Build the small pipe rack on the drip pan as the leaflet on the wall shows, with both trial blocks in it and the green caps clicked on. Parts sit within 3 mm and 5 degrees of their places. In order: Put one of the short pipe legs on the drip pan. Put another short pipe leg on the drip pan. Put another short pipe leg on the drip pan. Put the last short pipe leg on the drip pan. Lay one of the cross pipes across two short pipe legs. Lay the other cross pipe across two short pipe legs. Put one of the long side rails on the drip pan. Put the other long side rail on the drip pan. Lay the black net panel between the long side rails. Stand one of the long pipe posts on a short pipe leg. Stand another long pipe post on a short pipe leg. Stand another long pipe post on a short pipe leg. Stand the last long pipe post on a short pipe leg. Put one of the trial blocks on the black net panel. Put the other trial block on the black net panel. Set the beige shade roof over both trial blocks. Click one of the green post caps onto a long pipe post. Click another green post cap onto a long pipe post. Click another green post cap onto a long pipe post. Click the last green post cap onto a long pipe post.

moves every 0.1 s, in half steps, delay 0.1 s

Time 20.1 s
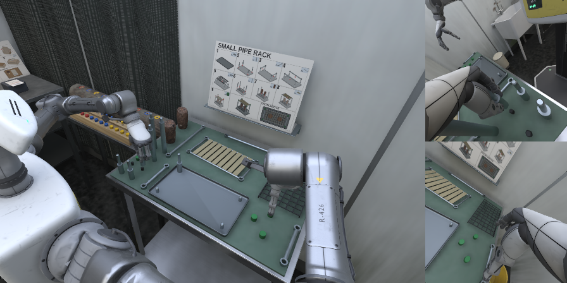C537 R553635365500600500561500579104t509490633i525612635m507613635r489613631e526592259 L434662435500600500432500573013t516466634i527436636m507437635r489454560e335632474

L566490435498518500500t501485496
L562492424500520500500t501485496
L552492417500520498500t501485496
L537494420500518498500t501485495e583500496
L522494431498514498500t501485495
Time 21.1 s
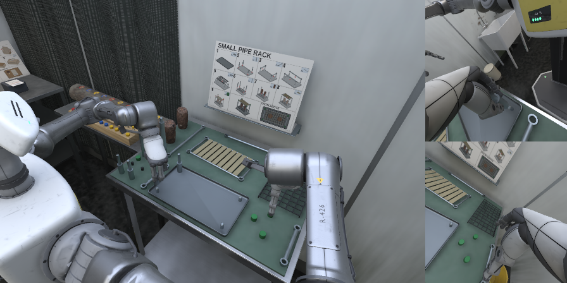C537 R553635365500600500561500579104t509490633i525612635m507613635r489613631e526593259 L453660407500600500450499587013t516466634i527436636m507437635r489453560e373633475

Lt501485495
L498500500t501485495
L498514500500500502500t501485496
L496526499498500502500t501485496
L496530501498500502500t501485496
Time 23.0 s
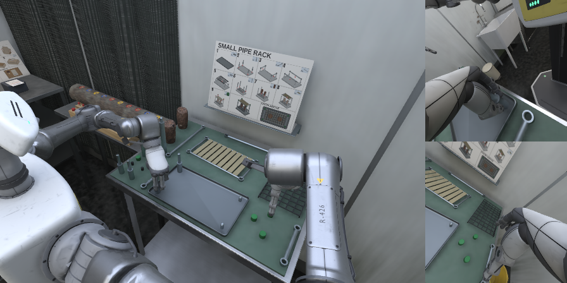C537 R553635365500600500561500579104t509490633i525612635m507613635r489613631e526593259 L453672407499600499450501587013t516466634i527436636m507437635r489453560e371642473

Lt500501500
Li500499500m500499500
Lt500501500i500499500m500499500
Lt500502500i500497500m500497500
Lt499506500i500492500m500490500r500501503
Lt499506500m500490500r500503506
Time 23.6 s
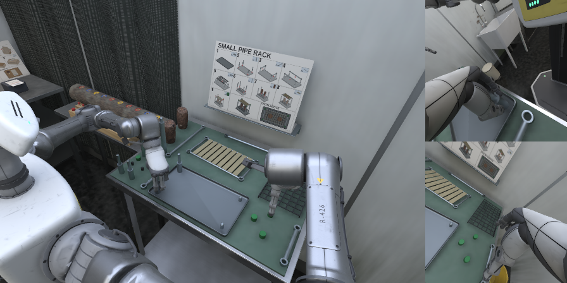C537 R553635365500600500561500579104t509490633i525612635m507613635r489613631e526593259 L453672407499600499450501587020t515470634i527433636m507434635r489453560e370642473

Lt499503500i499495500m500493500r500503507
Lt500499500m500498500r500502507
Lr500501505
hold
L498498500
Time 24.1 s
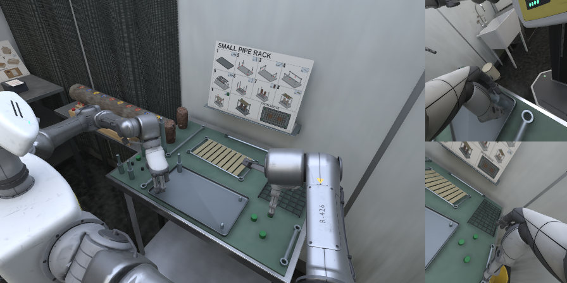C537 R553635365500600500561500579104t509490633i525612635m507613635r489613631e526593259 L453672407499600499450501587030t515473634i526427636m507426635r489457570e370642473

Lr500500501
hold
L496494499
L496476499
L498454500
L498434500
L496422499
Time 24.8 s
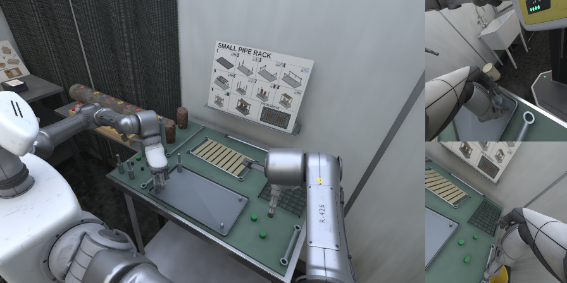C537 R553635365500600500561500579104t509490633i525612635m507613635r489613631e526593259 L453669407499600499450501587030t515472634i526427636m507426635r489457571e371639474

L496420499
L496428501
L498448502
L498470500
L498486500
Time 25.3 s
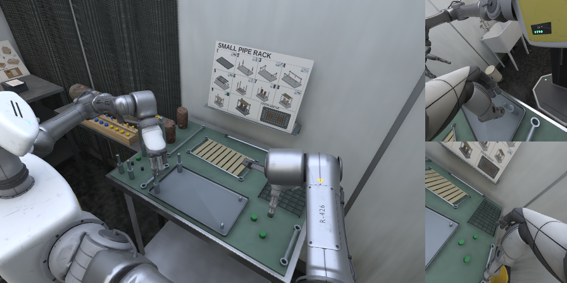C537 R553635365500600500561500579104t509490633i525612635m507613635r489613631e526593259 L453649407499600499450501587030t515472634i526427636m507426635r489457571e374627475

hold
hold
B499499501
B494493505
B485481513
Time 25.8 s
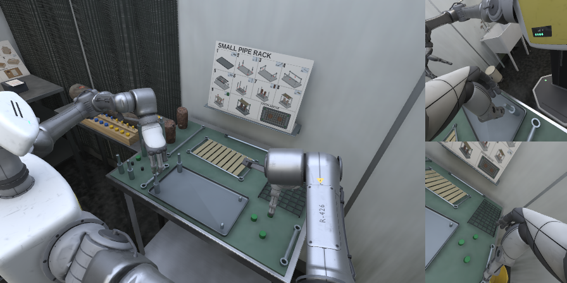C537 R553635365500600500561500580104t509490633i525612635m507613635r489613631e526593259 L453647407499600498450501587030t515472634i526427636m507426635r489457571e374626475

B475470521
B469462526
B468461527
B472465525
L498502508 B479475518
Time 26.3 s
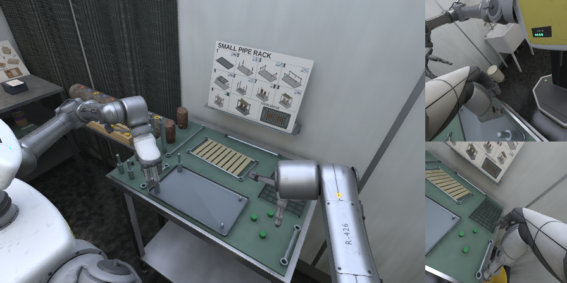C537 R555634355500600500554500584104t509490633i525612635m507613635r489613631e535592250 L452647389499600499443500582030t515472634i526427636m507426635r489457571e368626454

B490488509
hold
hold
hold
hold
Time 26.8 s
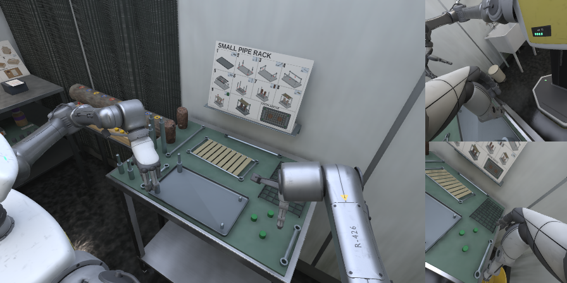C537 R556635356500600500552500586104t509490633i525612635m507613635r489613631e541594248 L451648387499600498441501581030t515472634i526427636m507426635r489457571e365626445

hold
hold
hold
hold
hold
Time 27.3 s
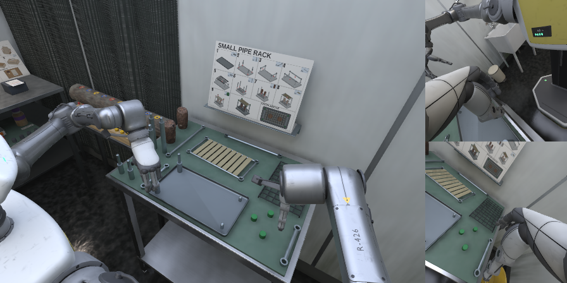C537 R556635355500600500552500586104t509490633i525612635m507613635r489613631e540593247 L452647386499600498441501581030t515472634i526427636m507426635r489457571e366626445

L486500517500502500500t500501500i500499500
L473502537500504500500i500498500m500499500
L460504561500504498500
L450504577502506498500t500501500
L444506584502508500500
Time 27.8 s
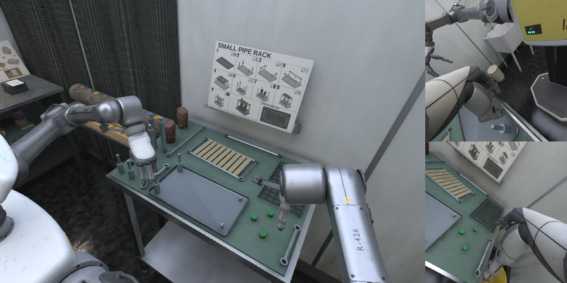C537 R556635355500600500552500586104t509490633i525612635m507613635r489613631e540593247 L446648396500600499443501582032t515473634i526425636m507425635r489457571e358627445

L444504584502508500500
L446504584502508500500
L446504582502506500500
L452504575502506500500
L459504562
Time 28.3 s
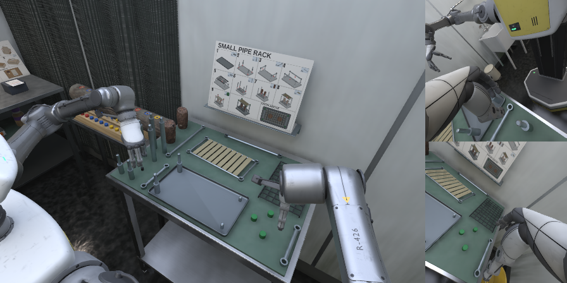C537 R556635355500600500552500586104t509490633i525612635m507613635r489613631e540593247 L432650418501600499449501586033t515474634i526425636m507425635r489457571e341629443

L472502543
L483500523502502502500
L492500508
hold
hold
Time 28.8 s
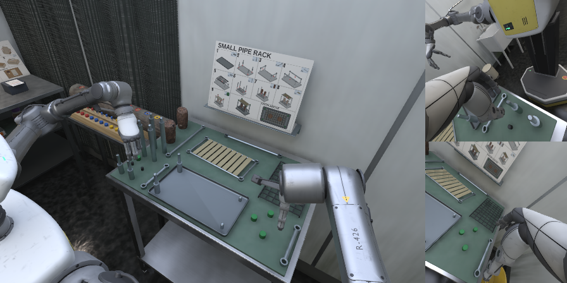C537 R556635355500600500552500586104t509490633i525612635m507613635r489613631e540593247 L426651427500600500451500587033t515474634i526425636m507425635r489457571e336629442

hold
L487514495
L479528493500500498500
L481540494
L489546495
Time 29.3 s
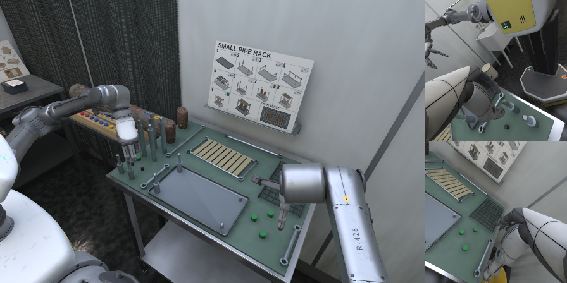C537 R556635355500600500552500586104t509490633i525612635m507613635r489613631e540593247 L424655426500600500451500587033t515474634i526425636m507425635r489457571e334630441

L497550497
L498550500e497524495
L498548500e495522495
L496544499e495522495
L496536499e497520495
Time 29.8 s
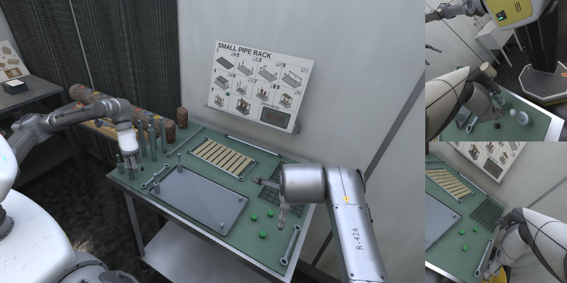C537 R556635355500600500552500586104t509490633i525612635m507613635r489613631e540593247 L424668426500600500451500587033t515474634i526425636m507425635r489457571e331637440

L498524498
L498512498
hold
hold
Lt500498500i500503500m500502500
L498498500t501495500i500506500m500505500
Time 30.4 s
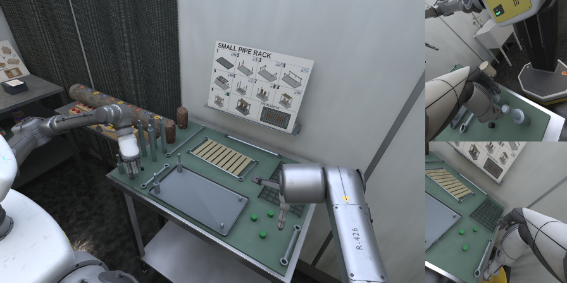C537 R556635355500600500552500586104t509490633i525612635m507613635r489613631e540593247 L424673426500600500451500587033t515474634i526425636m507425635r489457571e330640439

Lt501495500i500506500m500505500
Lt501495500i500506500m500505500
Lt501496500i500506500m500505500
Lt501496500i500506500m500505500
Lt501496500i500507500m500505500
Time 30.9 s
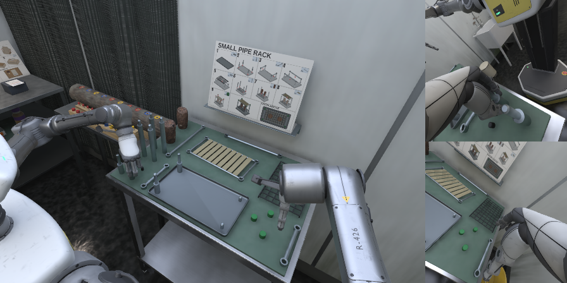C537 R556635355500600500552500586104t509490633i525612635m507613635r489613631e540593247 L424673426500600500451500587019t516467634i526433636m507432635r489457571e330640439

Lt500501500i500501499m500505500
Lm500505500
Lm500506500
Lt501494499i499505499m500501499
Lt501489498i499507499m500502498r500499498
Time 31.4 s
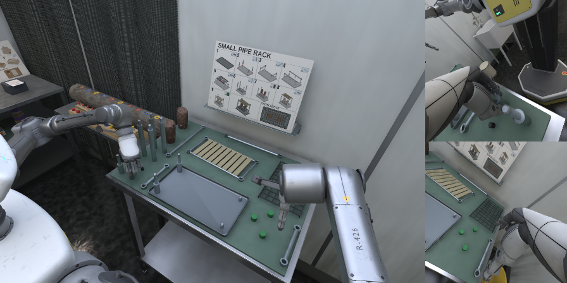C537 R556635355500600500552500586104t509490633i525612635m507613635r489613631e540593247 L424673426500600500451500587016t515469635i526434635m507438636r489457571e330640439

Lt501486496i499508498m500503497r500500497
Lt501488497r500500497
Lt501489497i498508498m499504498r500500497
Lt501489497r500500497
Lt501489497r500500497
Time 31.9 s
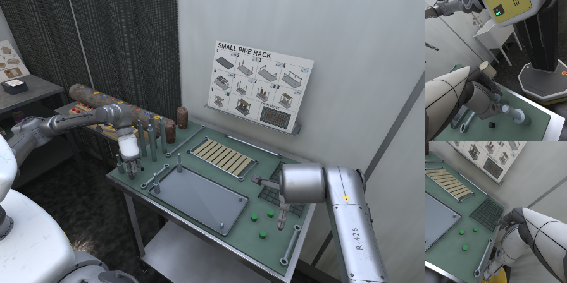C537 R556635355500600500552500586104t509490633i525612635m507613635r489613631e540593247 L424673426500600500451500587014t516466634i526435636m507438635r489456567e330640439

L498496500t501488497i498509497m500504498r500500497
L498480500t501488497r500499497
L498460500t501488497r500499497
L500448498500498500500t501487496r500499497
L509446496500496500500t501486496i498509497r500499498
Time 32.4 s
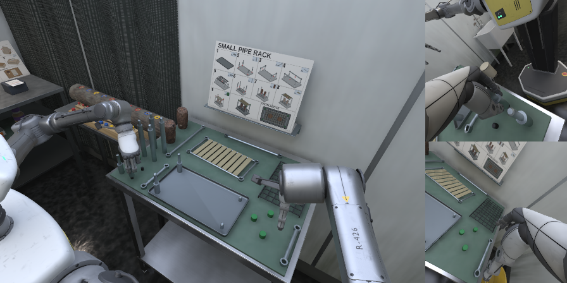C537 R556635355500600500552500586104t509490633i525612635m507613635r489613631e540593247 L424668426500600500451500587013t516466634i526435636m507439634r489456563e330638439

L531452491500490500500t501485495i498510496m500505498
L556458486500482500500t501485495r500498499
L580462481500476500500t501485496i498510497
L594462476500474500500t501485496
L598466475500472498500t500485496
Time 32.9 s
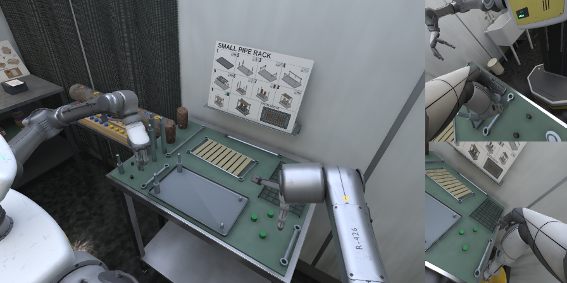C537 R556635355500600500552500586104t509490633i525612635m507613635r489613631e540593247 L438656422499600500438500579013t516466634i526435636m507439634r489453560e341633443

L600472474500470498500t500485496
L600486474500468498500t500485495m500504498e581488504
L602500474501468496500t500485495e580492500
L604508477501470496500t500485495i498511496e583504494
L602510474501470496500t500486495e589506489
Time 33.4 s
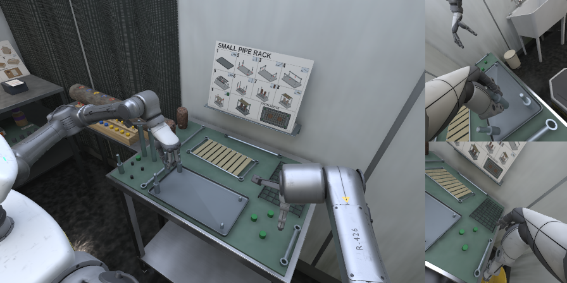C537 R556635355500600500552500586104t509490633i525612635m507613635r489613631e540593247 L466652416499600500419499558013t516466634i526435636m507438635r489453560e363629445

L602510474500468498500t500486496e589500486
L602510474500468498500t500485496
L604510475501470496500t500485496m500504499
L602510474503470497500t500485496i498510497
L602510474503468497500t500485496
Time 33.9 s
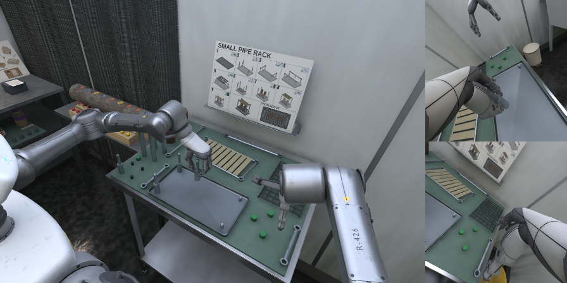C537 R556635355500600500552500586104t509490633i525612635m507613635r489613631e540593247 L492655410499600499407499536013t516466634i527436636m507439634r489453560e387628440

L602510474501468496500t500485496
L602510474501470496500t500485495
L600512476502470498500t500485495
L591510478502476498500t500485495
L578508481503484497500t500486496
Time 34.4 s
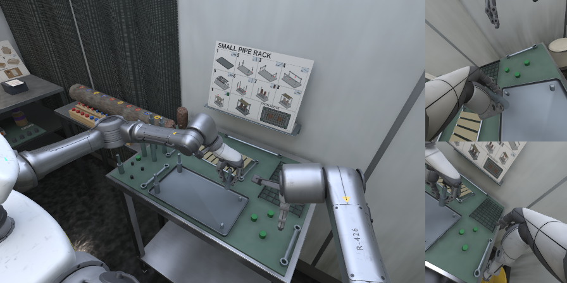C537 R556635355500600500552500586104t509490633i525612635m507613635r489613631e540593247 L523658403499600499400499506013t516466634i527435636m507438635r489453560e412627428

L552504487t500486496i497511496
L528502492t500486496
L511500498t500485496
Lt500485496
Lt500485495
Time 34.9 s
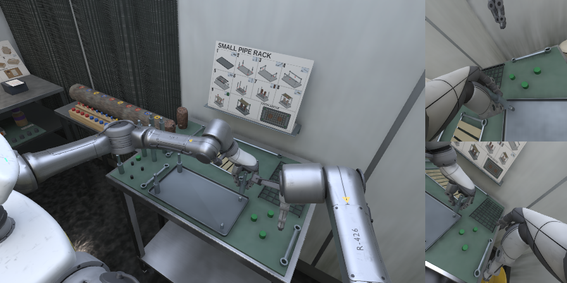C537 R556635355500600500552500586104t509490633i525612635m507613635r489613631e540593247 L534660400500600500400500501013t516466634i527436636m507438635r489453560e423626419

Lt500485495
L496500499498500498500t500485495
L496512499497500497500t500485495
L496526501495500497500t500485495
L496530501495500497500t500485495
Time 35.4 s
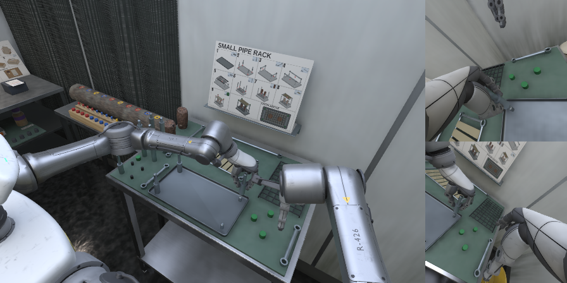C537 R556635355500600500552500586104t509490633i525612635m507613635r489613631e540593247 L534662400501600499400501501013t516466634i527436636m507439635r489453560e423628420

L496530499t500485496
L497532497t500485496
L497532497t500485496
L496526499t500485495
L498516500t500485495
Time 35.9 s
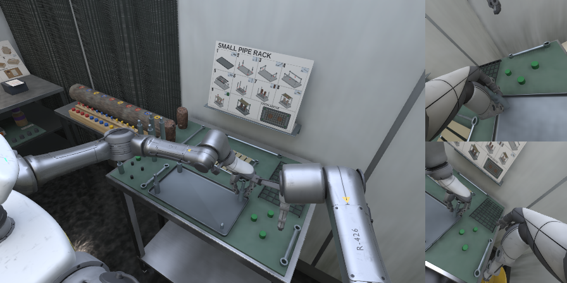C537 R556635355500600500552500586104t509490633i525612635m507613635r489613631e540593247 L534671400502600497400502501013t516466634i527436636m507439635r489453560e421634420

L498508500t500485495
Lt500485496
L498502500t500485496
Lt500485496
Lt500484496i498509497m499503499
Lt500484496
Lt500488497i498507498m500502499
Lt500496499i499502499m501501500
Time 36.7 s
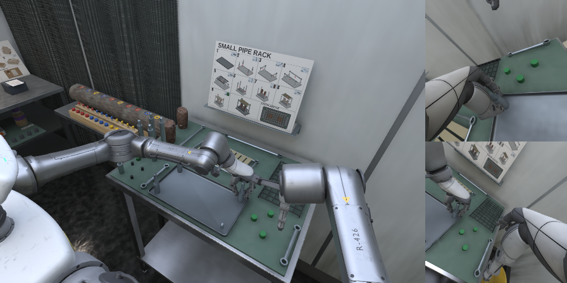C537 R556635355500600500552500586104t509490633i525612635m507613635r489613631e540593247 L534672400502600497400503501013t516467634i526436636m507439635r489453560e421636420

Lt500501500i500500499m501500500
Li500499500m500499500
Lt500501500
Li500499501m500498500
L496496499t500502499i500497500m500496500
Lt499506499i500492499m500491500r500501503
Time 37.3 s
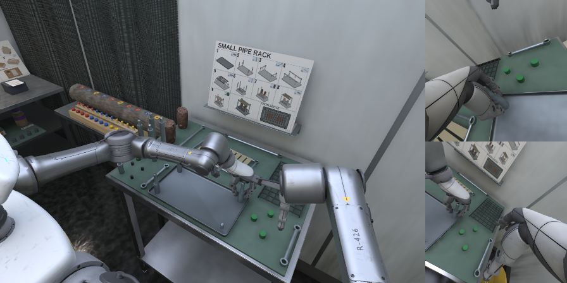C537 R556635355500600500552500586104t509490633i525612635m507613635r489613631e540593247 L534673400502600497400502501018t515470635i527434636m507438635r489453560e421636420

Lt499506499m500490500r500501506
Lt499503500
Li499498500r500501506
Lt500498500r500502505
L496496499t500498500r500502504
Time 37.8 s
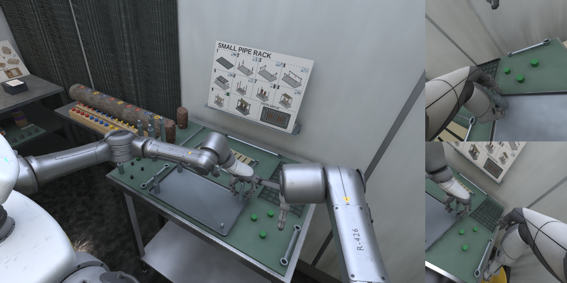C537 R556635355500600500552500586104t509490633i525612635m507613635r489613631e540593247 L534673400502600497400502501032t514475634i526426635m507427635r489455568e421636420

Lm500499500e502494498
L496492499r500500501
L496472499r500500501
L496448499t500501500i500499500m500498500
L496426499
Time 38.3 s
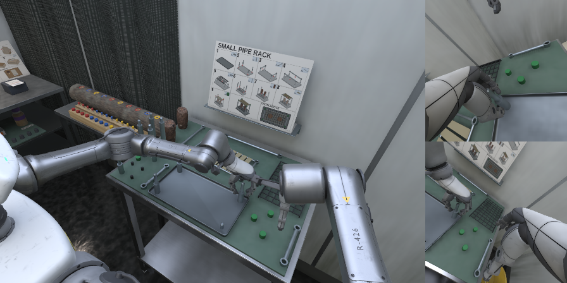C537 R556635355500600500552500586104t509490633i525612635m507613635r489613631e540593247 L534669400502600497400503501031t515473634i525426635m507426635r489456571e421634420

L494416499
L481422502500502500500
L463438510500506500500
L434462520500512500500e452486538
L408482526500518500500e431498552
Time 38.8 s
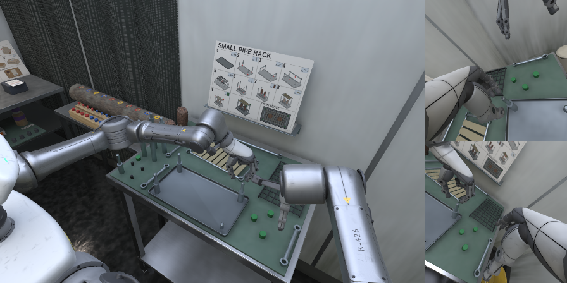C537 R556635355500600500552500586104t509490633i525612635m507613635r489613631e540593247 L529650402503600497400503504033t515474634i526425635m507424635r489456571e419624423

L392496531500520502500
L390500530502522502500
L390502530502522502500
L389502530500522502500
L389502530500522502500
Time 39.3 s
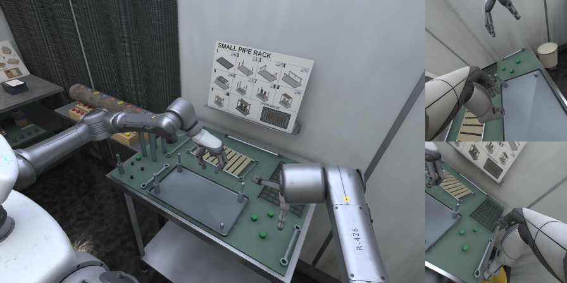C537 R556635355500600500552500586104t509490633i525612635m507613635r489613631e540593247 L501649410502600498403503523033t515474634i526425635m507424635r489456571e396626437

L388502532500522502500
L386502531499522504500
L388502532499522504500
L389502530500524502500
L389502530500522502500
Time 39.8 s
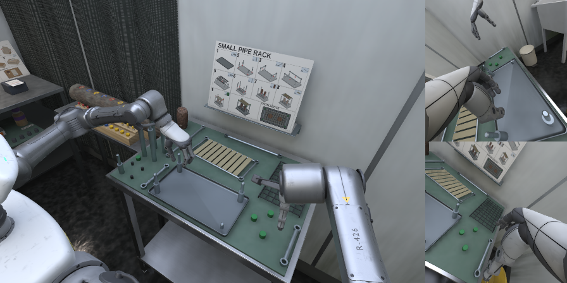C537 R556635355500600500552500586104t509490633i525612635m507613635r489613631e540593247 L474650418502600499408502540033t515474634i526425635m507424635r489456571e370629444

L389502530500522502500
L388502532500522502500
L388502532500522502500
L388502532502522502500e415490487
L389502530502522502500e416488483
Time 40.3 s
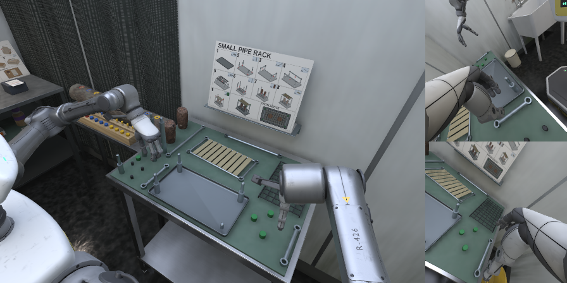C537 R556635355500600500552500586104t509490633i525612635m507613635r489613631e540593247 L442650427502600499420502560033t515474634i526425635m507424635r489456571e343631443

L390502530500520502500e417488479
L399502528500516502500e427492477
L412502525500512502500
L436502518
L463500510
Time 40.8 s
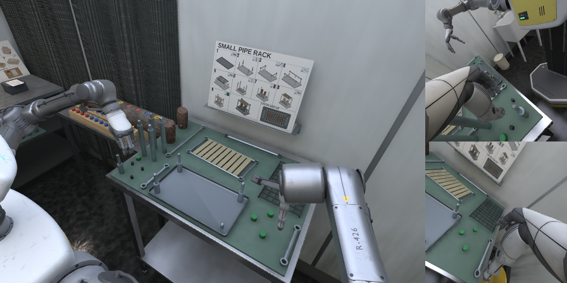C537 R556635355500600500552500586104t509490633i525612635m507613635r489613631e540593247 L418651434502600500429501570033t515474634i526425635m507424635r489456571e321628437

L483500504
hold
hold
hold
L489512493
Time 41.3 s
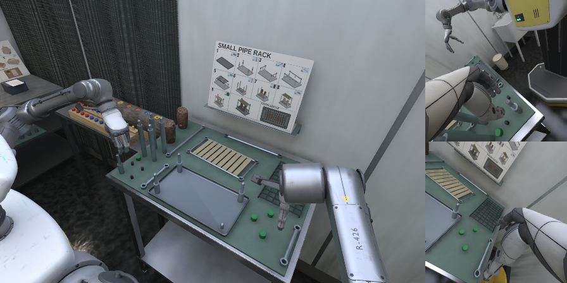C537 R556635355500600500552500586104t509490633i525612635m507613635r489613631e540593247 L413651435501600500429500571033t515474634i526425635m507424635r489456571e317627436

L480526487500500502500
L482538490
L489546493
L497550497
L498550498
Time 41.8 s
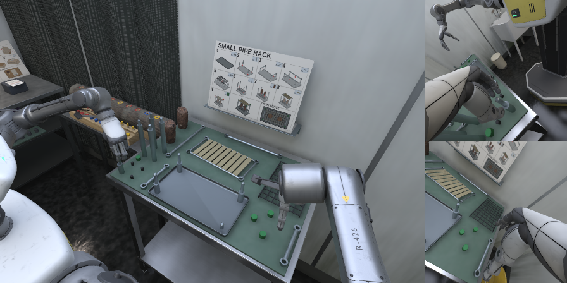C537 R556635355500600500552500586104t509490633i525612635m507613635r489613631e540593247 L410659434500600500429500571033t515474634i526425635m507424635r489456571e314630434

L498550500
L498546500
L498536498
L497524497
L498510498
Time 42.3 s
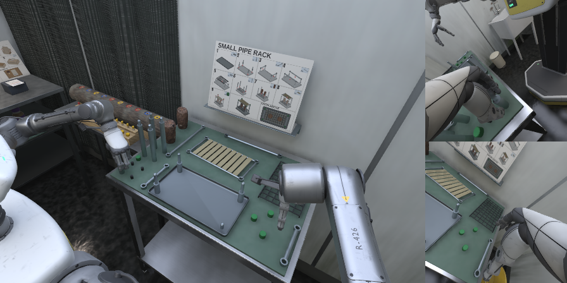C537 R556635355500600500552500586104t509490633i525612635m507613635r489613631e540593247 L410672433500600499430500571033t515474634i526425635m507424635r489456571e313637432

L498502500
hold
Lt500499500i500501500m500501500
Lt501496500i500504500m500504500
hold
Lt501496500i500504500m500504500
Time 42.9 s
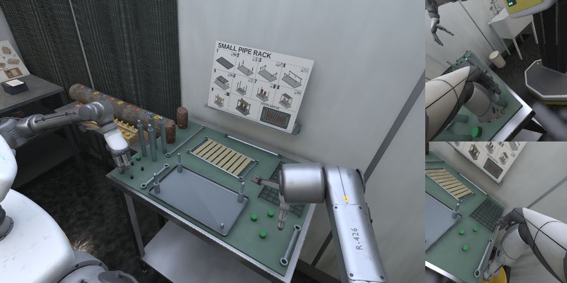C537 R556635355500600500552500586104t509490633i525612635m507613635r489613631e540593247 L410673434500600500429500571029t515472634i526427635m507427635r489456571e312637432

Lt500497500i500504500m500504500
Lt500497500i500504500m500504500
Li500504500m500504500
Lt500497500i500505500m500504500
Lt500497500i500500501m500504500
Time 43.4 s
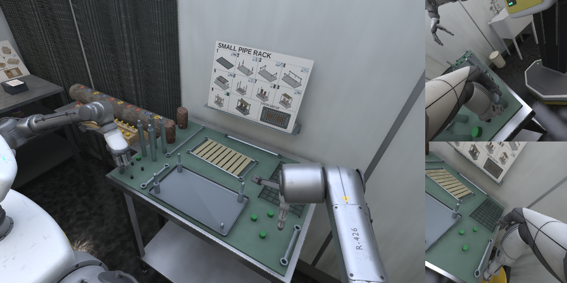C537 R556635355500600500552500586104t509490633i525612635m507613635r489613631e540593247 L410673433500600500429500571019t516467634i526433635m507432635r489456571e312637432

Li500499500m500502500
Li499503499
Lt500493498i499506498m499504498r500500498
Lt501491497i499507498r500500497
Lt501490498m500506498r500500497
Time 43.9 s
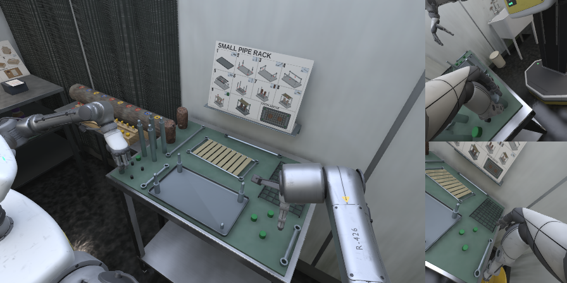C537 R556635355500600500552500586104t509490633i525612635m507613635r489613631e540593247 L410673433500600500429500571016t516466634i525434636m507434635r489456570e312637432

Lt500491497m500505498r500500497
Lt500491497r500500497
Lt500491497i499506498r500500497
L498496500t500491497r500500497
L498478500t500491498r500499497
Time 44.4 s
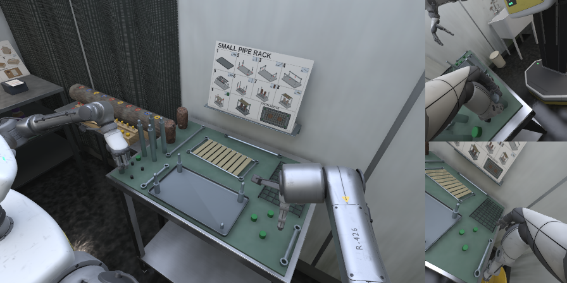C537 R556635355500600500552500586104t509490633i525612635m507613635r489613631e540593247 L410673433500600500429500571015t516465634i526434635m507435635r489456566e312637432

L498460498t500491498r500499497
L503454497t500491498i499506499r500499497
L512456494t500490497
L537462490500502500500t500488496i499507498m500505498r500499498
L563468484t500487496m500506498
